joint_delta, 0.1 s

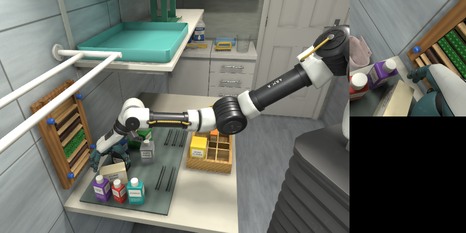R joints 40 23 57 24 -62 -12, 617 -434 102, 0 0 -100, 100 -4 0, 96, tips 15 -12 123, 24 105 124, 6 106 125, -10 41 66, -21 39 60. Torso joints 437. Base. Camera 594 235 696, -26 -80 -54, -94 33 -2

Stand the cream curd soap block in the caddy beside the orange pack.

R503498481503515489500t500500500i500500500m500500500r500500500l500500500 B500500500
